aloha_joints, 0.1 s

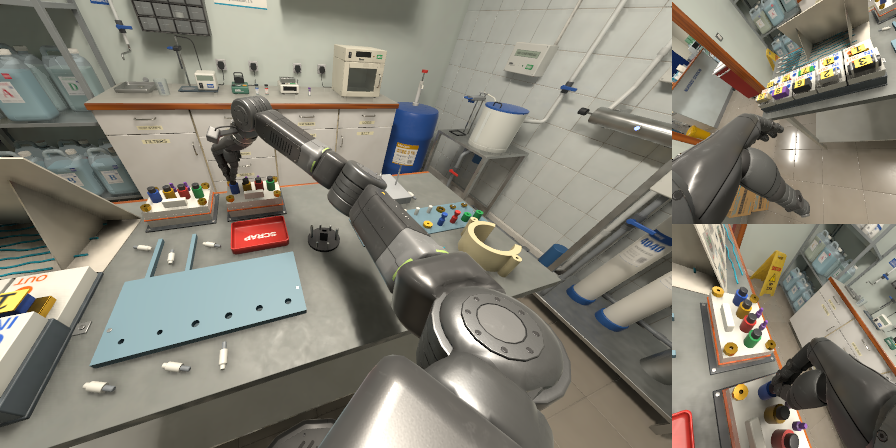R joints 87 35 -56 52 68 -69 -3, 709 -313 117, 3 1 -100, 97 25 3, 0, tips 15 42 124, 23 48 125, 6 46 124, -10 42 57, -22 42 52. L joints 74 112 -23 101 110 -96 2, 263 522 329, -1 0 -100, -100 0 1, 96, tips 15 12 123, 21 -106 124, 4 -106 125, -13 -107 122, -28 -104 102. Torso joints 228. Base. Head -48 38. Camera 102 -63 473, 46 -59 -66, -74 -67 8
[1.284, 1.952, -0.393, 1.767, 1.927, -1.677, 0.042, 1.00, 0.015, 0.012, 0.123, 0.021, -0.106, 0.124, 0.004, -0.106, 0.125, -0.013, -0.107, 0.122, -0.028, -0.104, 0.102, 1.526, 0.609, -0.982, 0.912, 1.190, -1.202, -0.056, 0.00, 0.015, 0.042, 0.124, 0.023, 0.048, 0.125, 0.006, 0.046, 0.124, -0.010, 0.042, 0.057, -0.022, 0.042, 0.052, 0.228, 0.000, 0.000, 0.000, -0.841, 0.655]

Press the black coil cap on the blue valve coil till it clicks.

[1.288, 1.954, -0.398, 1.766, 1.927, -1.676, 0.040, 1.00, 0.015, 0.012, 0.123, 0.021, -0.106, 0.124, 0.004, -0.106, 0.125, -0.013, -0.107, 0.122, -0.028, -0.104, 0.102, 1.531, 0.608, -0.980, 0.910, 1.189, -1.205, -0.057, 0.00, 0.015, 0.049, 0.121, 0.023, 0.046, 0.124, 0.006, 0.046, 0.124, -0.010, 0.042, 0.056, -0.021, 0.041, 0.052, 0.229, 0.000, 0.000, 0.000, -0.840, 0.655]
